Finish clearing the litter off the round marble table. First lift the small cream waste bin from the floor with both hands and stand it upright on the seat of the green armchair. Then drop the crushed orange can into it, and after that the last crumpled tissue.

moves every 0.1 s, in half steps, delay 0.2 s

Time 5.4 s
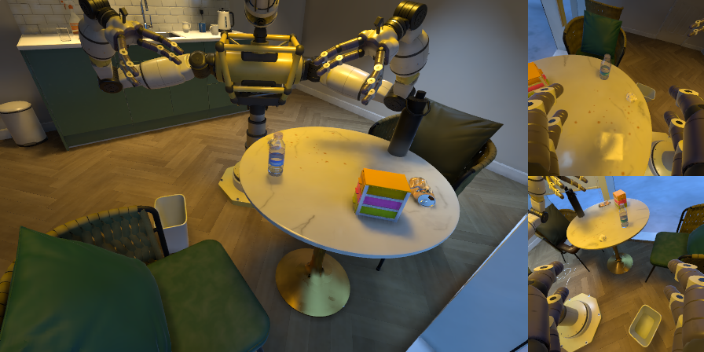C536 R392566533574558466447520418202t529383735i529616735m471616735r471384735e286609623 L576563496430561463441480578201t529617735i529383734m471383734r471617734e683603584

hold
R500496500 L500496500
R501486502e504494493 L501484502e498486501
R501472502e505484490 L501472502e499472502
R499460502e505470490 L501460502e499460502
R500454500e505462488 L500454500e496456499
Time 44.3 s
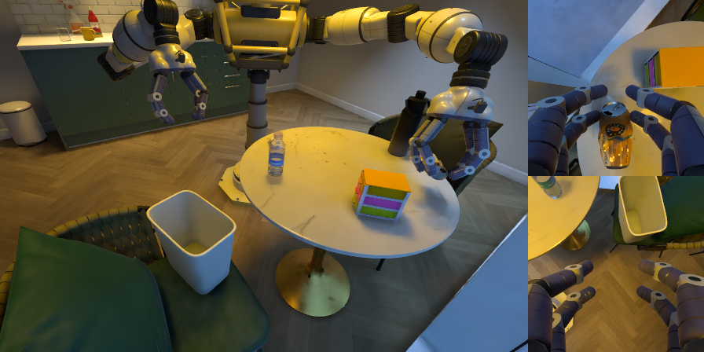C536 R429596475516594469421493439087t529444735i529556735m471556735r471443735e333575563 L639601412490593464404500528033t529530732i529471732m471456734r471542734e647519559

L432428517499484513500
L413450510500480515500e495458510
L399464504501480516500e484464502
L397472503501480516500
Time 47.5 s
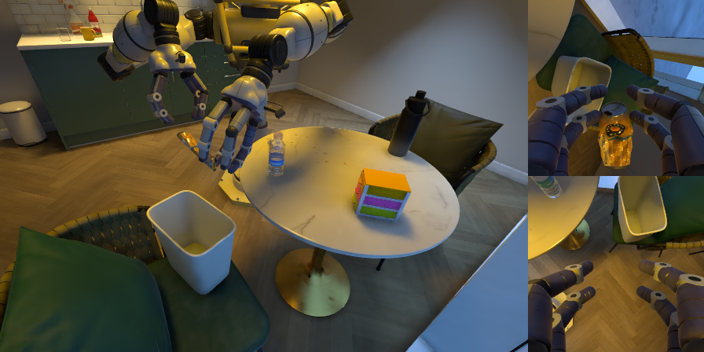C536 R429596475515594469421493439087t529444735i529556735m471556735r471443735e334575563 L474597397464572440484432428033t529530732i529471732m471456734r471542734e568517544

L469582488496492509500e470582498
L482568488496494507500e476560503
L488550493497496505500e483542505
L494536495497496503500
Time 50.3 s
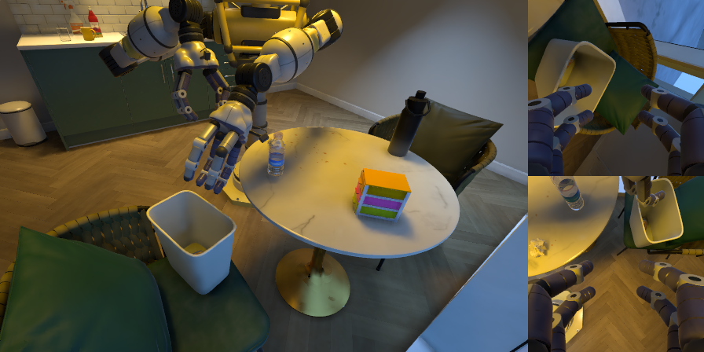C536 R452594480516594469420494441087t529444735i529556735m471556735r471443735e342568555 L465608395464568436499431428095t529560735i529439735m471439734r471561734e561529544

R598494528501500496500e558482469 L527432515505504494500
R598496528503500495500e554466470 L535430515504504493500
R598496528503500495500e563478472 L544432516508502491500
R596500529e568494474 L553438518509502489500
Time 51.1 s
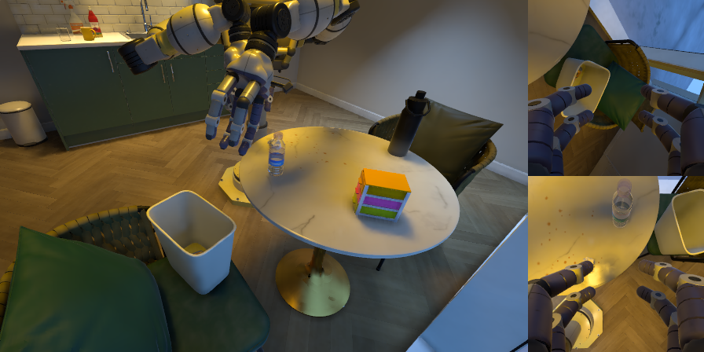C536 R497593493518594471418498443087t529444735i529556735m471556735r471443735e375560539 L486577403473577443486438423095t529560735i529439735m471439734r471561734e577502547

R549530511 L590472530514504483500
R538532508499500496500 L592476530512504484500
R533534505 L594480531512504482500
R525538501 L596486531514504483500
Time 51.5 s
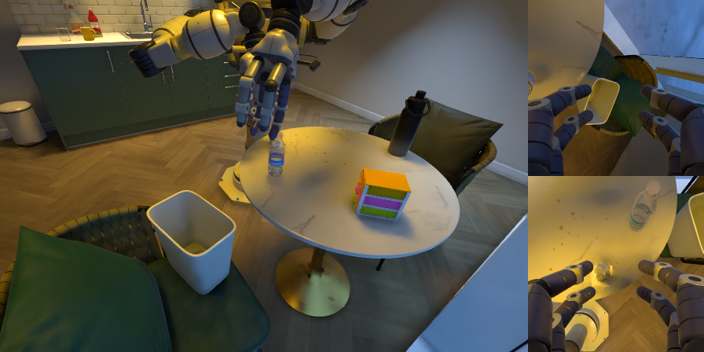C536 R508598495519594471418499443087t529444735i529556735m471556735r471443735e383562538 L504571408480583448477445420095t529560735i529439735m471439734r471561734e586496549

R522540498 L594490531514504483500
R518540499 L594492531514504483500e535482513
R512536499 L588492531513504486500e530482510
R507534496499500498500 L578494525511504487500e526486509
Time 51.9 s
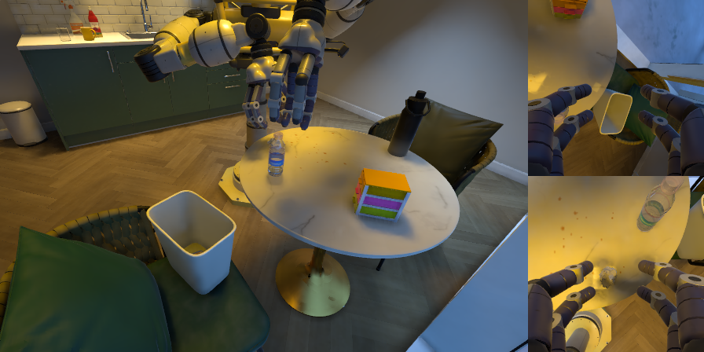C536 R514607495520594471418500443087t529444735i529556735m471556735r471443735e387566538 L525568415488588455468454418095t529560735i529439735m471439734r471561734e598489552

R507530496 L566498520511502488500e519492507
R503520497 L546502514510502491500e507498504
R501512498 L532500510
L516502506
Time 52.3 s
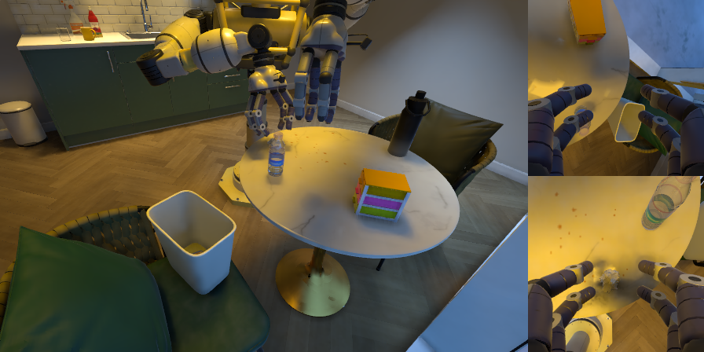C536 R516614495520594471418500443087t529444735i529556735m471556735r471443735e388570538 L541567421495592461462462416095t529560735i529439735m471439734r471561734e606485555

R500502500
L500502500501500498500
L500500500501500498500
hold
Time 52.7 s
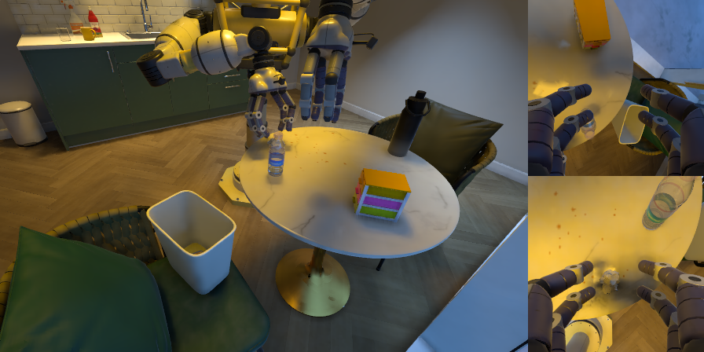C536 R516615495520593471418500443087t529444735i529556735m471556735r471443735e388571539 L544568422496592462461464416095t529560735i529439735m471439734r471561734e608485556

R502502499t500505500i500495500m500495500r500505500
R512508499
R521514500t500505500i500495500m500495500r500505500
R527522501t500505500i500495500m500495500r500505500
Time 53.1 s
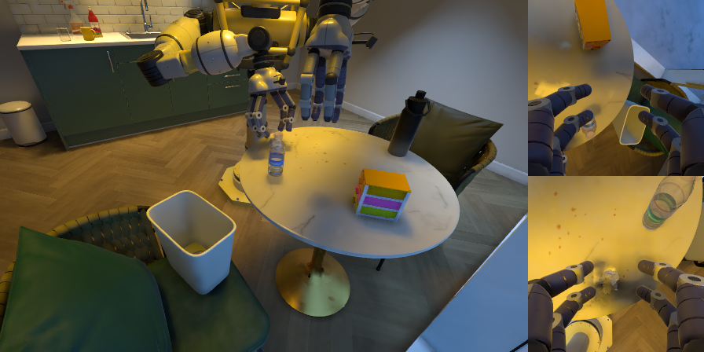C536 R516615495520593471418500443083t529446735i529554735m471554735r471445735e388571539 L545567422497593463460464415095t529560735i529439735m471439734r471561734e607485555

R528530502t500505500i500495500m500495500r500506500
R515538502t500505500i500494500m500495500r500506500
R504538501t500505500i500494500m500494500r500506500e500528508
R500532500t500505500i500494500m500494500r500506500
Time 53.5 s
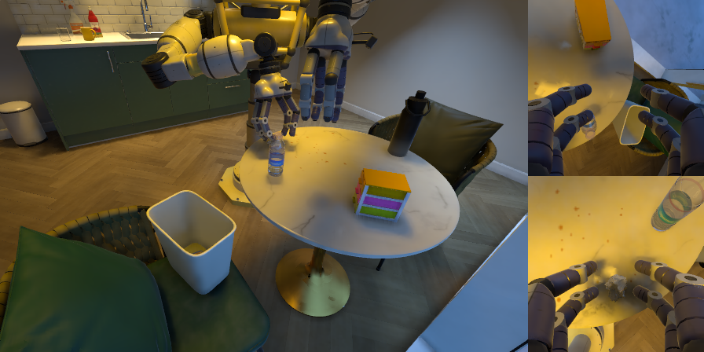C536 R522621495520594471418500443070t529452735i529548735m471548735r471451735e393573538 L545568422497593463460465415095t529560735i529439735m471439734r471561734e606485555

R500522500t500505500i500494500m500494500r500506500
Rt500505500i500494500m500495500r500506500
R498502501t500505500i500494500m500495500r500506500
Rt500505500i500494500m500495500r500506500
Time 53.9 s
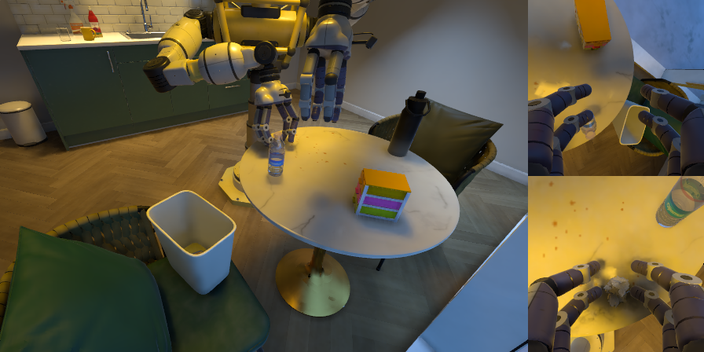C536 R522627495520594471418500443057t529459735i529541735m471541735r471458735e393577540 L545568422497593463460464415095t529560735i529439735m471439734r471561734e607485555

Rt500505500i500494500m500495500r500506500
Rt500505500i500494500m500495500r500506500
Rt500505500i500494500m500495500r500506500
R500500500t500505500i500494500m500495500r500506500
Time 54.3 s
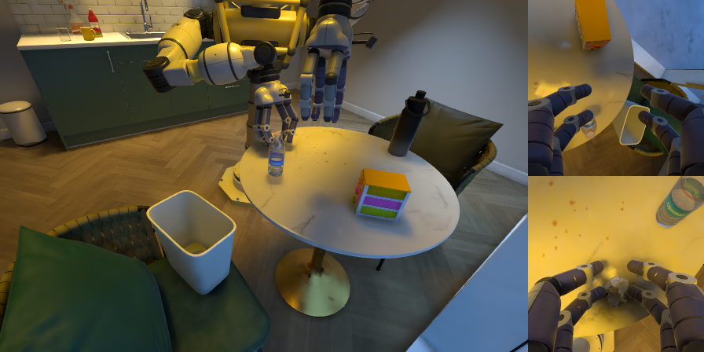C536 R522627495520593471418500443043t529465735i529534735m471535735r471466735e392577540 L545568422497593463460464415095t529560735i529439735m471439734r471561734e607485555

Rt500505500i500494500m500495500r500506500
Rt500505500i500494500m500495500r500506500
Rt500505500i500494500m500494500r500506500
Rt500505500i500494500m500494500r500506500
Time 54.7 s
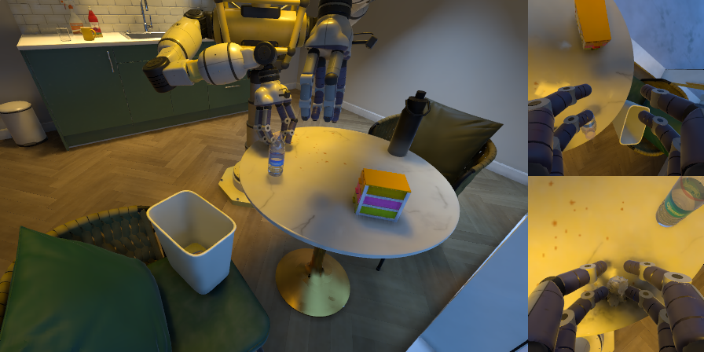C536 R522627495520593471418500443029t529472735i529527735m471530735r471473735e392577540 L545567422497593463460464415095t529560735i529439735m471439734r471561734e607485555

Rt500505500i500494500m500494500r500506500
Rt500505500i500494499m500494499r500507499
Rt500505500i500494499m500493499r500507499
Rt500505500i500495500m500494499r500507499
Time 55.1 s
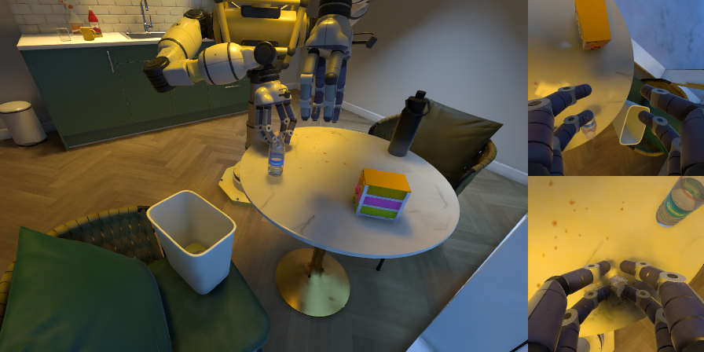C536 R522627495520593471418500443015t529479735i529519735m471524735r471478735e392577540 L545568422497593463460464415095t529560735i529439735m471439734r471561734e607485555

Rt500505500i500496500m500494499r500506499
Rt500505500i500496500m500494499r500506499
Rt500505500i500495500m500494500r500506500
Rt500505500i500495500r500506500
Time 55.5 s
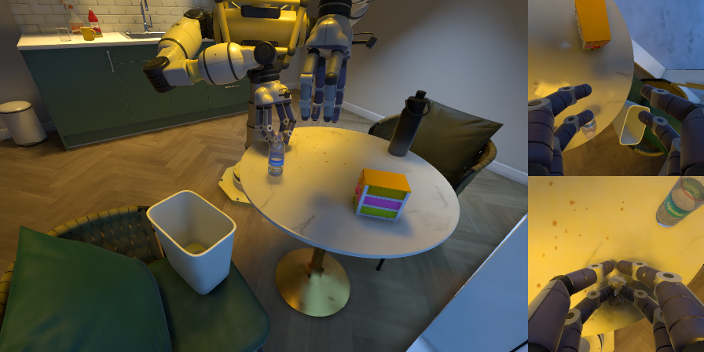C536 R522627495520593471418500443001t529486735i529513734m471519735r471484735e392577540 L545567422497593463460464415095t529560735i529439735m471439734r471561734e607485555

Rt500505500i500495500m500494499r500507499
R500500500t500506500i500494500m500492499r500509499
R498488499t500503499i500498499m500497499r500504498
R496472499t500507497i500490496m500490496r500511495
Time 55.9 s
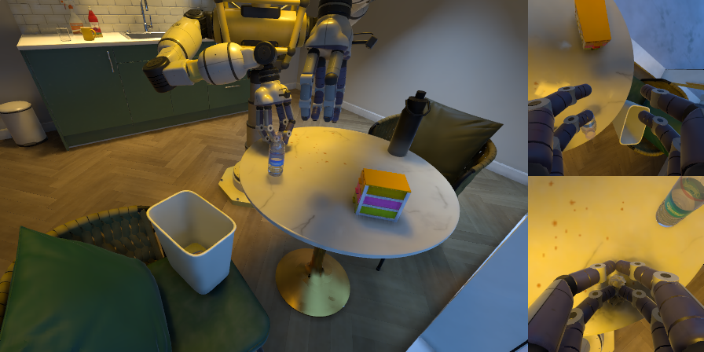C536 R522627495520593471418500443000t529489736i529511736m471517736r471487736e392577540 L545567422497593463460464415095t529560735i529439735m471439734r471561734e607485555

R486452496t500514494i500480491m500480492r500520491
R473440491t500520491i500471486m500471487r500529486
R451436483500502500500t500522490i500469485m500469486r500531485
R430440474
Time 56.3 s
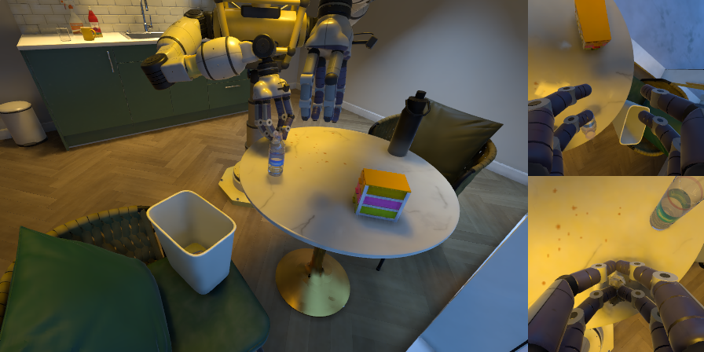C536 R519619494520593470418500443000t529491735i529510736m471515735r471489735e391574539 L545567422497593463460464415095t529560735i529439735m471439734r471561734e607485555

R415456470501502502500
R409470466e431486512
R409482459501502502500e434494515
R411488451e438492516
